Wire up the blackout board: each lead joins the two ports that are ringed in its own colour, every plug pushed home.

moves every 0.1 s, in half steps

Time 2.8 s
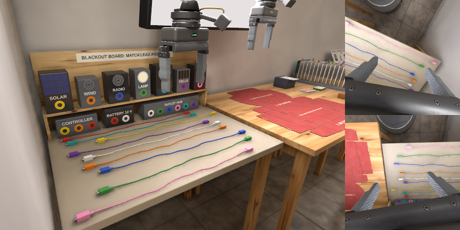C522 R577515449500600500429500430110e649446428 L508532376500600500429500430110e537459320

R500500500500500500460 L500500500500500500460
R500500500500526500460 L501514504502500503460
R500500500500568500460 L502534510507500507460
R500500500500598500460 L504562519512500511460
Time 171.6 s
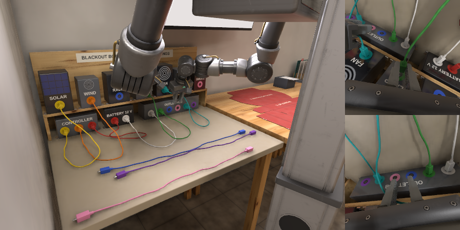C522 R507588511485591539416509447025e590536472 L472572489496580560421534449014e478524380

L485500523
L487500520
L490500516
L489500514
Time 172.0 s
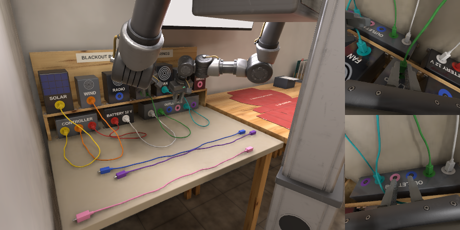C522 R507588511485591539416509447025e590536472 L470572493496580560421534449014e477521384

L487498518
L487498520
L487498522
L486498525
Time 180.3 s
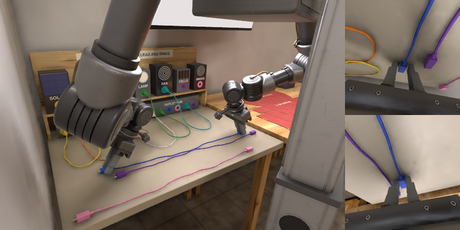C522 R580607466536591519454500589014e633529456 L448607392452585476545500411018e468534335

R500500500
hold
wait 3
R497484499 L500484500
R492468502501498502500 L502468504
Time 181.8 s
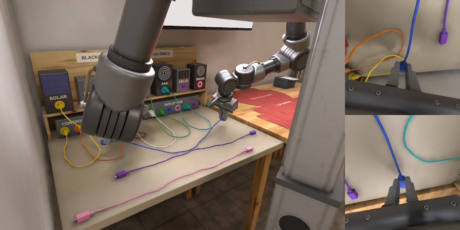C522 R560598486510591539425481563014e627523479 L446589409458590489510492401014e475536342

R432492543508464516500 L498474546502534490500
R432494539506464517500 L498476546504534489500
R432494534504464516500 L499476547504536491500
R432492530504464516500 L501476547505536493500
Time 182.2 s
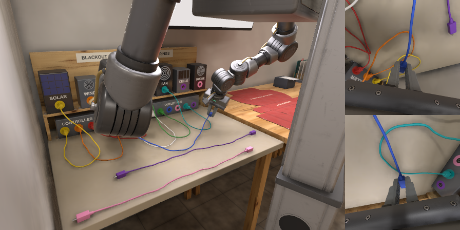C522 R546597494489589544414469541014e618515496 L445584419463593500485494401014e477536347

R436494523504464516500 L504476547506536495500
R437494522504464518500 L505478549506536495500
R438498520504462518500 L504480552505536497500
R437500518504462516500e480484523 L503482555506536499500
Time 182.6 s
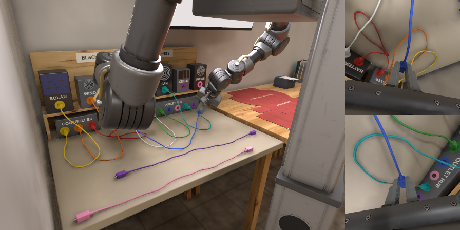C522 R533596499468585541411458517014e613511503 L446579429468594513460499408014e478535352

R440502514501464515500e482486518 L505484555507536501500e471482528
R440502514501462515500e483488515 L506482562508536503500
R445504512501462515500e486492512 L505482564505534506500
R447506511501462515500e483494511 L506484566504534509500
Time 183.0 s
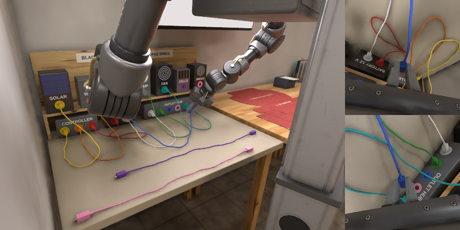C522 R522596501451581533414450496014e609508506 L447576440470592524441502420014e470531358

R450510507501462515500e480496510 L509486572504534513500
R450510507501462515500 L509488576504532518500
R453512505498462514500 L507490577502528521500
R458512505497464513500 L507490577500526522500
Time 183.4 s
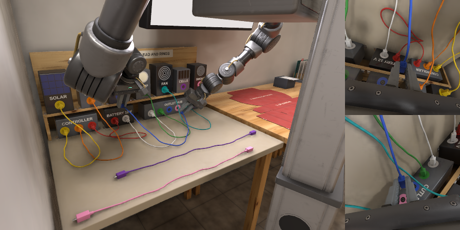C522 R511599503434574515425440471014e605508508 L449573457466588534423494437014e459522366

R467512505498470510500 L505490569498522523500
R477508503499476507500 L505492554498516519500
R487504500500486504500 L504494530499508512500
L502498508
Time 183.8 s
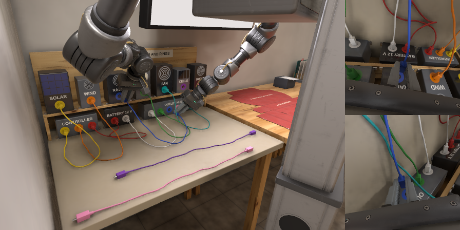C522 R505601504429570503435436459014e600508509 L450572468459583537417483447014e456514376

hold
hold
hold
hold
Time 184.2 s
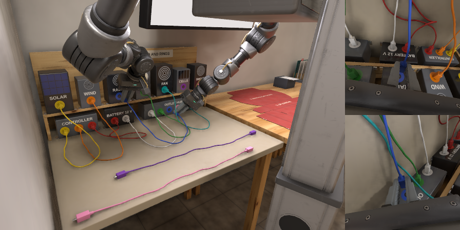C522 R505601504429570503435436459014e600508509 L450572468459583537417483447014e456514376

hold
R500500500
R500500500
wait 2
R493500513 L494500510
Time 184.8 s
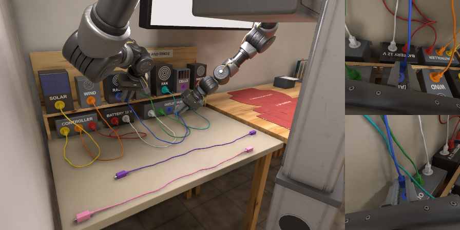C522 R505601504429570503435436459014e600508509 L450572468459583537417483447014e456514376

R484500526 L486500521
R479500533 L480498528
R479502530 L480500528
R483500524 L486500525
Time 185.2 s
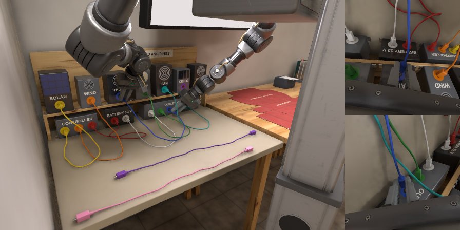C522 R502601510429570503435436459014e597508509 L446572473459583537417483447014e456511380

R486498521 L488498521
R489498519 L488498517
R487498520 L487498520
R488500524 L487500520
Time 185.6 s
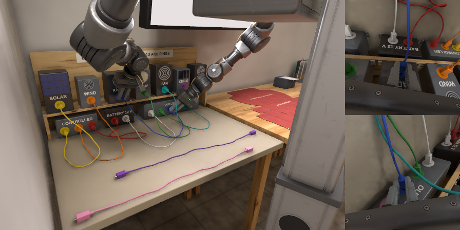C522 R499601513429570502435436459014e594508509 L444572476459583536417482447014e457509384

R485500528e480494505 L488500524
R480500532 L485500528
R478502536 L483500529
L483500529
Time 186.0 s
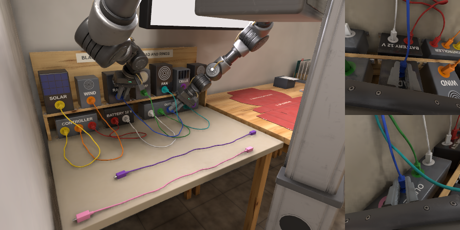C522 R499601514430571500435436459014e591507510 L443572478459584535417482447014e458507387

R483500529
hold
hold
L486500525
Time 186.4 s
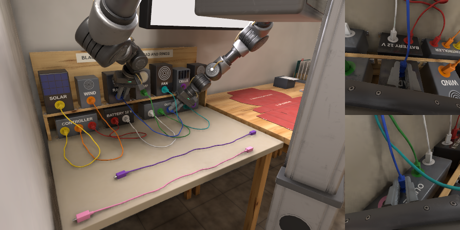C522 R499601514430571500435436459014e591507510 L443572478459584535417482447014e458507387

L483500529
hold
hold
R491500518 L491500518
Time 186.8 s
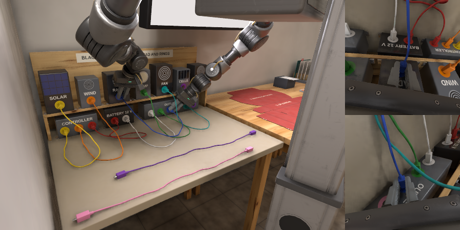C522 R499601514430571501435436459014e591507510 L443572478459584535417482447014e459507388

R496500506 L496500506e487500487
R498500505 L500500504
R498500505501502502511 L500500504504502500511
hold
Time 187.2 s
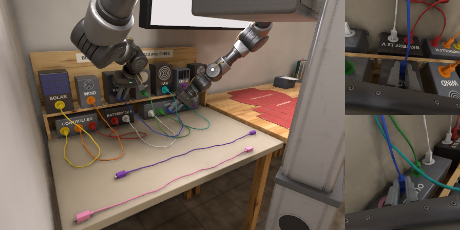C522 R499601514429570502435436459014e593508510 L443572478459584537417483447014e457507386

hold
hold
L497500499
R500500496 L498498496
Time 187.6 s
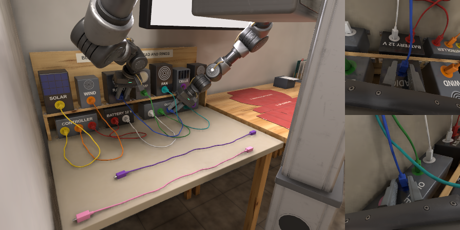C522 R499601515429570502435436459025e593508510 L443572479459583538417483447025e456507386

hold
hold
R501500502 L501500502
hold
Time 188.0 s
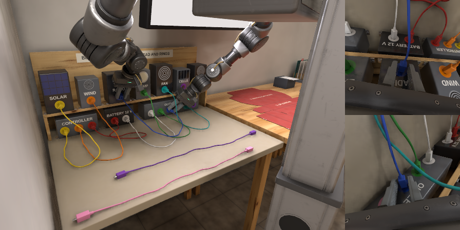C522 R498601515429570502435436459025e593508510 L443572478459583538417483447025e456507385

R506496499 L504496498
R514488493 L509490491
R529478486 L515482481
R542468481 L522472473
